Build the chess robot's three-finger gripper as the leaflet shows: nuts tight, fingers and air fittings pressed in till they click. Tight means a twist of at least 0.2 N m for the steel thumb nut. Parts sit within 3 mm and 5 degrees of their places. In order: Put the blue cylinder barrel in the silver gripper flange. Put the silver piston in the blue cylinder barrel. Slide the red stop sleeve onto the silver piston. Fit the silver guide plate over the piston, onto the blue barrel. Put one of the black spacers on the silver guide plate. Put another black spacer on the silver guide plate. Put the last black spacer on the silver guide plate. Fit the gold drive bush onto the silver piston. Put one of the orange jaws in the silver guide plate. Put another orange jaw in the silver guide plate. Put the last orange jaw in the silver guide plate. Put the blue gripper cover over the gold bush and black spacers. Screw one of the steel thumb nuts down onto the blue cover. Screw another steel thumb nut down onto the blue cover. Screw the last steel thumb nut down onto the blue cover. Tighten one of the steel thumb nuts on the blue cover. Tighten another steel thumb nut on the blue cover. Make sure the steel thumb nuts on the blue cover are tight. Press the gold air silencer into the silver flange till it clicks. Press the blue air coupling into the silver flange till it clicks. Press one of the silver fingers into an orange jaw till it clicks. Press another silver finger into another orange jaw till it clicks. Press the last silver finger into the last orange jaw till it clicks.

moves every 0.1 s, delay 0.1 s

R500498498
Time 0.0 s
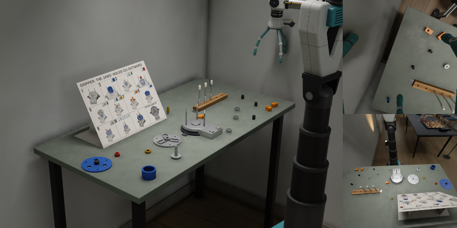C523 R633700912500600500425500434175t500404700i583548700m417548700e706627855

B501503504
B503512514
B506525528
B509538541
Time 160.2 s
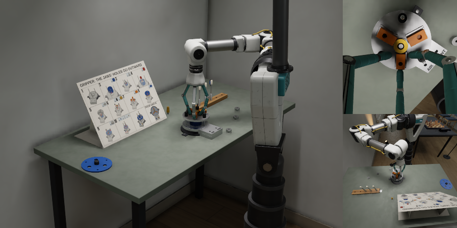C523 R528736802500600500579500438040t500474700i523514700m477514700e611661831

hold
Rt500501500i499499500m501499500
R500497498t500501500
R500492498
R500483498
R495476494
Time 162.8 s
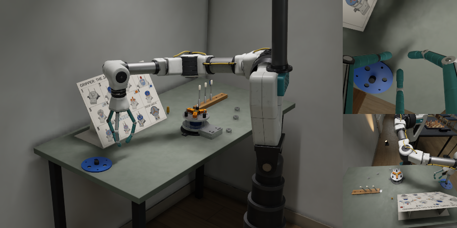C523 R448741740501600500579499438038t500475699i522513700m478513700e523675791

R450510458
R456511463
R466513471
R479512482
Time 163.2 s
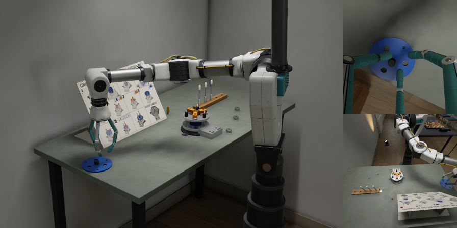C523 R431745727501600500579499438038t500475699i522513700m478513700e511673769

R490508491
hold
hold
hold
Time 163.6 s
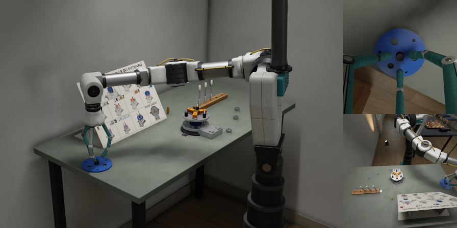C523 R426748723500600500579500438038t500475699i522513700m478513700e508673761

hold
hold
R501499499
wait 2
R501506499t500505500i495497499m504497499
R501513499
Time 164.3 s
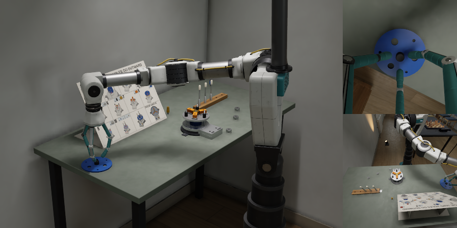C523 R426748724500600500579500438037t500475699i522513700m478513700e508673761

R501517499501500500500t500501500i498499500m502499500
R501515500t500504498i494496498m507496498
R501509499t500501500i499500500m501500500
Rt500505499i495497498m505497498
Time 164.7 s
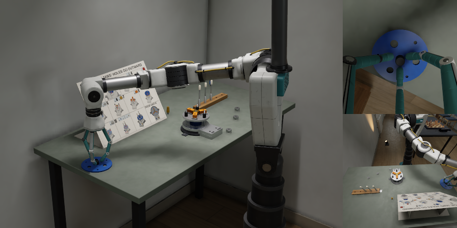C523 R426754724500600500579500438024t500481698i515509698m485509699e508675760

Rt500508498i490495497m509495497
Rt500499501i502501501m498501501
Ri505503502
Rt500495502i506504502m495504502
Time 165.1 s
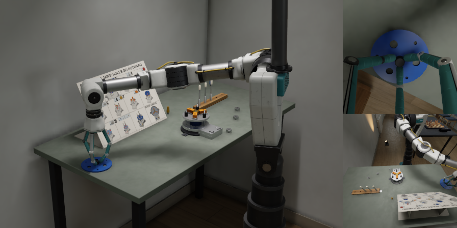C523 R426755724500600500579500438020t500483699i514508698m486508698e508676760

Rt500504501i501501501m499501501
Rt500510500i501500500
Rt500505498i493496498m507496498
Rt500509496i485491495m515491495
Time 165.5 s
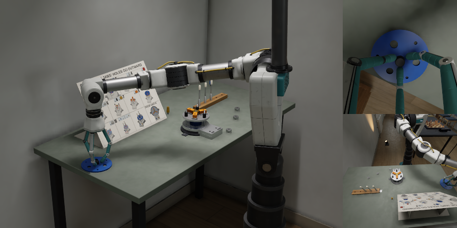C523 R426754724500600500579500438022t500487700i517510699m484510700e508676760

Rt500510495i481489493m518489493
Rt500506498i489494497m511494497
R504495502t500506498i490495497
R509489506500499500500
R518483514500497500500t500507498i489494496m511495496
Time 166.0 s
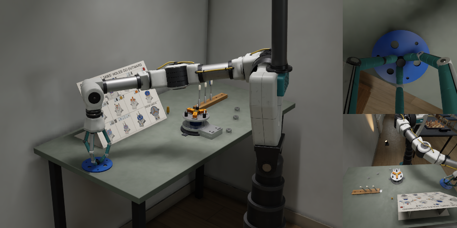C523 R427755724500600500579500438015t500488698i513507699m487507699e508676760

R528479523500496500500m512494496
R538478531500494500500t500508498i487493496m513493495
R544479536500493500500t500509497i486493495m514492494
R548480539500492499500t500510497i484492494m515491494
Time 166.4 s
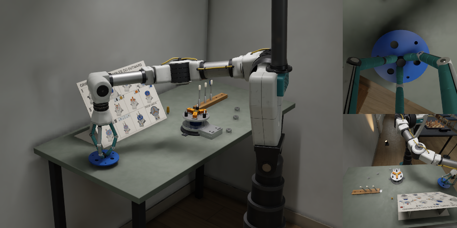C523 R434749731499600501581501442015t500488698i513507699m487507699e513675774

R549482540500491499500
R549482540500491499500
R549483540500490499500
R548483540500490499500
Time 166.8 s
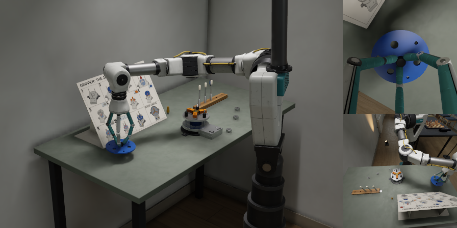C523 R451743744499600501587501450014t500488698i513507699m487506699e525675795

R549483540500490498500
R549483540500490498500
R549482539500490499500
R548482540500490499500
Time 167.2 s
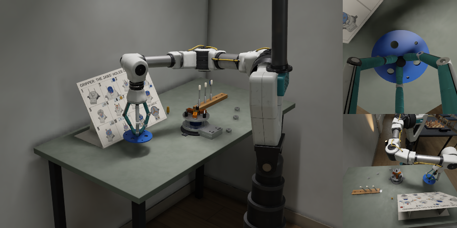C523 R468738758499600500592501461014t500488698i513507699m487506699e540673810

R548482540500489499500
R548483540500489499500
R548483540500490499500
R548482540500490499500
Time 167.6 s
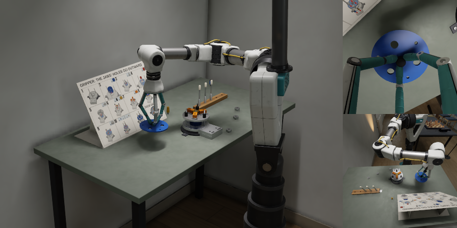C523 R484732772499600500596501473014t500488698i513507699m487506699e558670822

R549482539500490499500t500509497i484491494m516492494
R549482539500490499500
R549482539500491499500
R548483540500491499500
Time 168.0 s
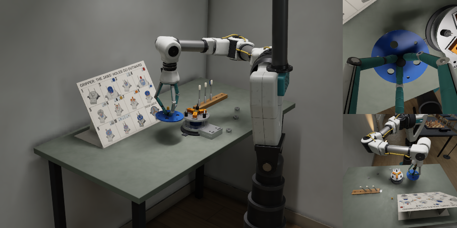C523 R501727786500600500599500484014t500488698i513506699m488507699e578666829

R548484540500491499500
R548487540501492500500
R547492538501493500500
R539500532500494500500
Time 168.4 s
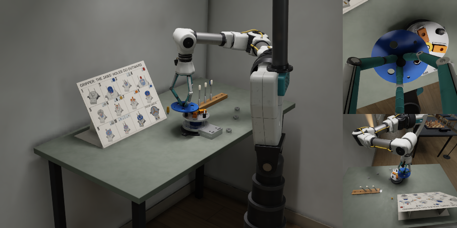C523 R518722800500600500600500495014t500488698i513506699m488507699e600661832

R528509523500496499500
R516512512500497499500
R508508505
Rt500508497i483492493m515491493
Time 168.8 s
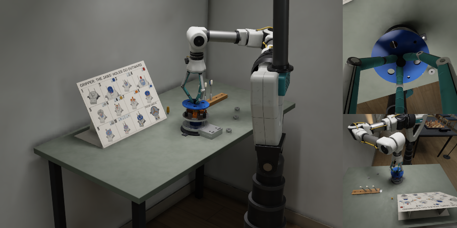C523 R529724809500600500600500501014t500488698i513506699m488507699e615658831

hold
hold
hold
R500499498500502500500
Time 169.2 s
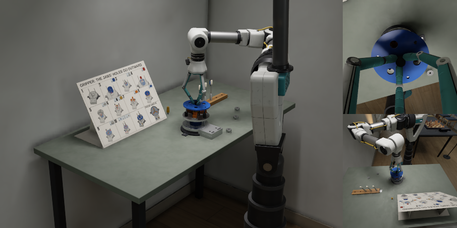C523 R530725810500600500600500501014t500488698i513506699m488506699e616658831

R499500497500504500500
R498501497500504500500
R499503498
R500504498
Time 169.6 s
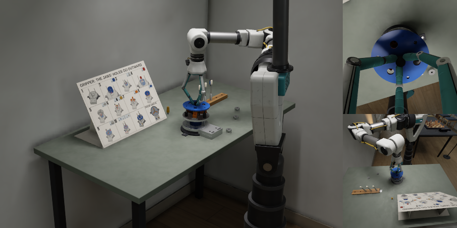C523 R529725810500600500600500498014t500488698i513506699m487506699e615658831

R501505498
R501504498
R500504499
R500504499
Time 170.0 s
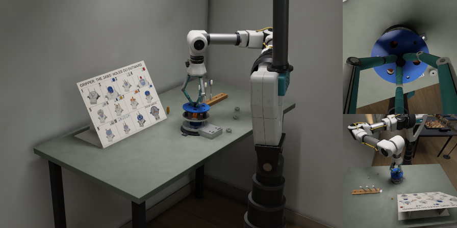C523 R529728809500600500600500497014t500488698i513506699m488506699e615658831

R500505499
R501505499
R501505498
R501505498
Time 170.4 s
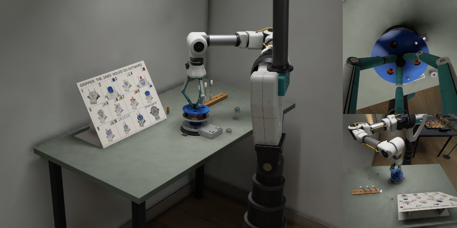C523 R529730810500600500600500497014t500488698i513506699m488506699e615658831

R501505498
R500503500
R498502501
R498503501
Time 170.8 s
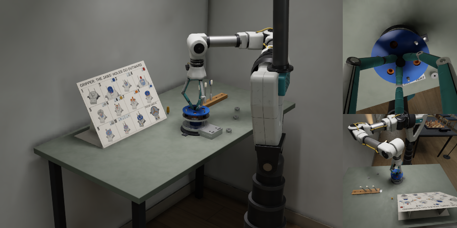C523 R529731810500600500600500497014t500488698i513506698m487506698e615659831

R501498499i485491493m515491494
hold
hold
hold
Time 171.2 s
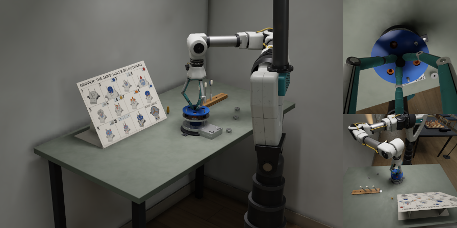C523 R529731810500600500600500498014t500487698i513505698m487505698e615659831

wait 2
R502499497
R503499496
hold
R501499497
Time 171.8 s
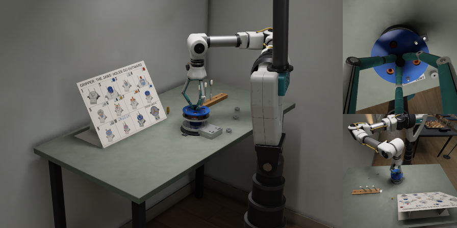C523 R530731809500600500600500497014t500487698i513505698m488505698e616658831

R498499497i484493494m513493495
R496499497
R498499499
R500499500
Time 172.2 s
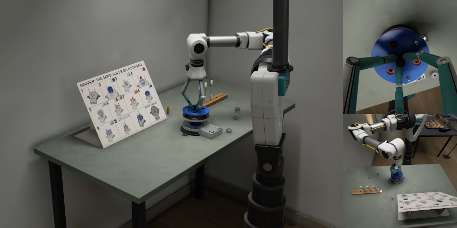C523 R529731809500600500600500497014t500488698i514506698m488506698e615659831

R503499502t500508498i483491493m514491495
R504499502
R502499501
R500499498
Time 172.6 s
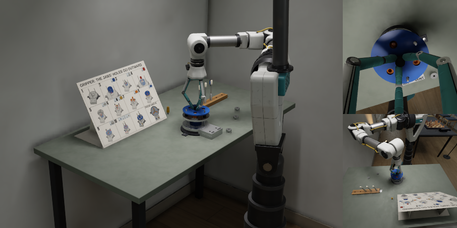C523 R530731810500600500600500498014t500487699i513505698m487505698e616658831

R499499497t500510497i485493494m515493494
hold
hold
hold
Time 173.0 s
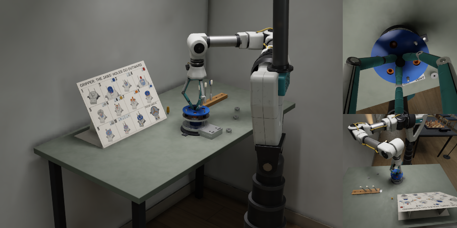C523 R529731810500600500600500497014t500487699i513505698m487505698e616659831

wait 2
R500499499t500505498i492496497m507496497
R500498499t500499500i500500501m500500501
R502490500i501500500m499500500
R505482502t500498500i501501500m499501500
R517477509t500498500i501501499m499501499
R529479517t500497500i502502500m498501500
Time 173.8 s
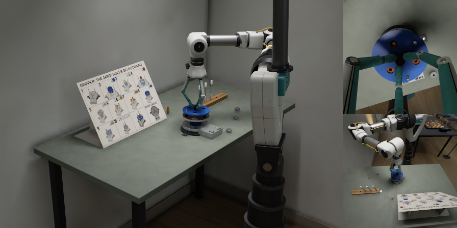C523 R530729810500600500600500498018t500485699i514506698m485506699e616658831

R541491524t500494501i504504501m495504501
R548503528t500494501i504504501
R551513530m497504501
R552516531m499502500
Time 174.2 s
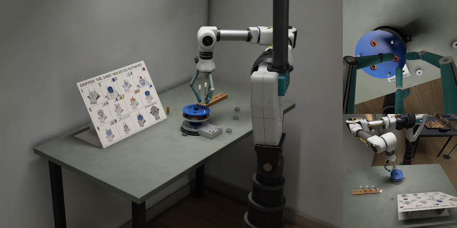C523 R542725817500600500600500497028t500479699i518509699m481509699e630653827

R552517531i501501501e549481476
R551518531e546482475
R551519531e539486476
R549521530
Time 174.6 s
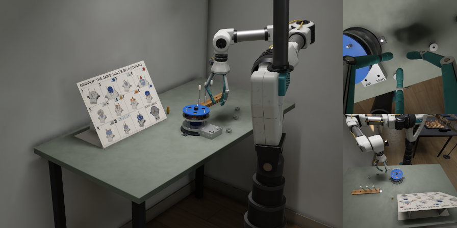C523 R559731828500600500600500498032t500478700i520511700m480511699e647646819

R545526527
R538532523
R527533515
R516530508
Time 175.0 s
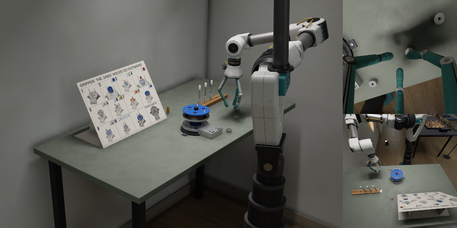C523 R575740838500600500600500498032t500478700i520511700m480511699e657641812

R507519503
hold
hold
hold
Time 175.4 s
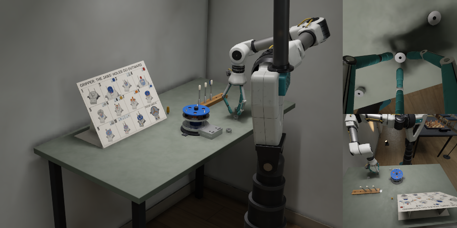C523 R579749840500600500600500497032t500478700i520511700m480511699e657641812

hold
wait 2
R499498498
hold
hold
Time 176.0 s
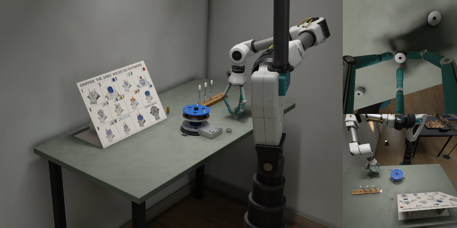C523 R579749840500600500600500497032t500478700i520511700m480511699e657641812

R500499499
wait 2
R500506499t500498500i501501500m499501500
R501512499e497506503
R501516499t500499500
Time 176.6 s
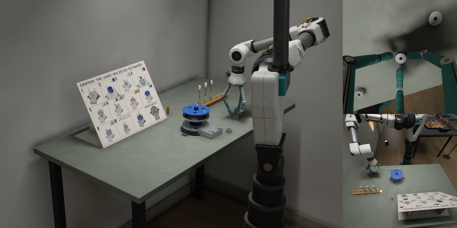C523 R579750840500600500600500498034t500477700i520512700m480512699e657641812

R501515499
R500509498
R500504498
hold
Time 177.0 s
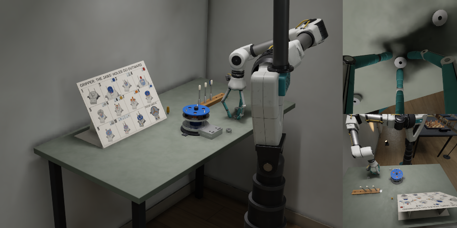C523 R579755840500600500600500497035t500476700i521512700m479512700e655643814

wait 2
Rt500506500i494497500m505497500
Rt500511500i490494500m509494500
Rt500504499i494497498m505497499
Rt500501500i498499500m501499500
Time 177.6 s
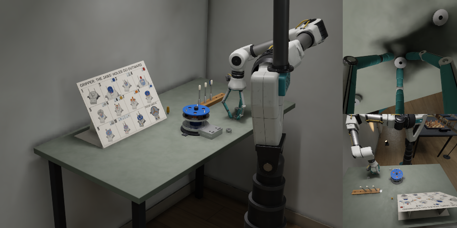C523 R579755840500600500600500497023t500482700i516509700m484509700e655643814

Rt500504499i495497498m505498498
Rt500509498i489494497m510495497
Rt500512496i484491494m515492494
Rm516491494
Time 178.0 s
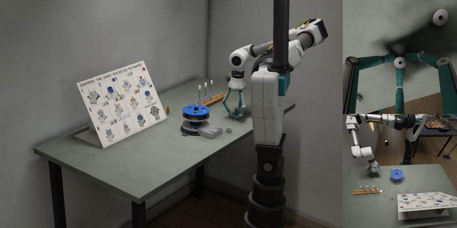C523 R579755840500600500600500497020t500485699i514508700m485509699e655643814

R500493499
R499484498500499500500
R496471497500494500500i484492494m515491495
R490459494500486500500
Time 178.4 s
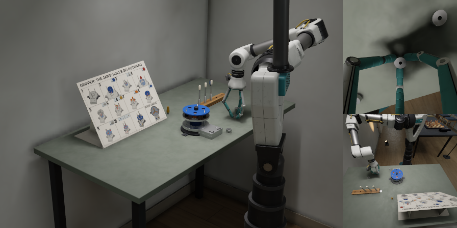C523 R579753840500600500600500498018t500486699i514507699m485509699e656642813

R483456492500476500500e501501500
R477460489500465500500e495505505
R473469487500458500500e490508509
R473478487500455500500e486508511
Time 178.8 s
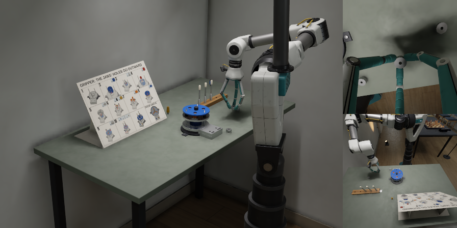C523 R574740838500600500598500522018t500486699i513508699m485508699e656642813

R474484487500454500500e483508512
R475488488500454500500i484493494e482508512
R476489489500453500500e481509512
R476491489500453500500
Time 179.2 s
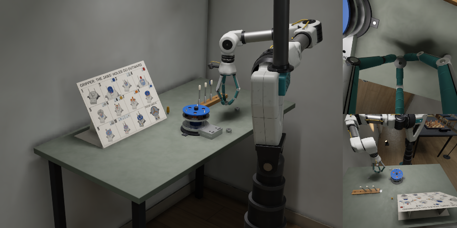C523 R565734834500600500572500569018t500486699i513508699m485508699e651645817

R477490489500453500500
R477490489500454500500
R478491489500454500500
R477491489500454500500
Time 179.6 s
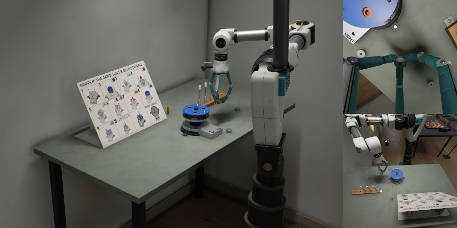C523 R556731831500600500525500597018t500486699i513508699m485508700e644647821

R477491489500453500500
R476490488500453500500
R476490488500454500500
R476490488500454500500
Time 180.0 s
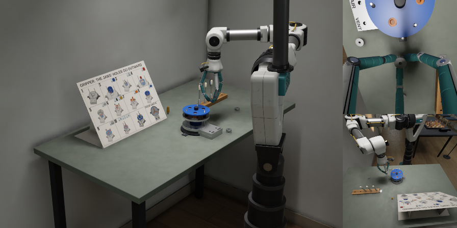C523 R548728828500600500470500595018t500486699i513508699m485508700e637650825

R475490488500454500500
R473491487500453500500t500509498m516492494
R473493487500456500500
R474497487500461500500
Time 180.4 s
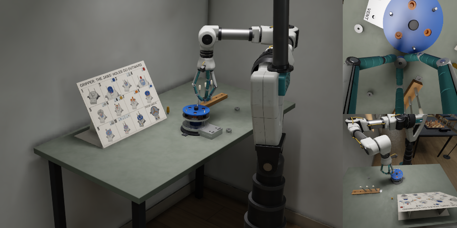C523 R539725825500600500424500565018t500486699i513508699m485508700e628653828

R481499490500471500500
R489500494
R496499497501493501500
hold
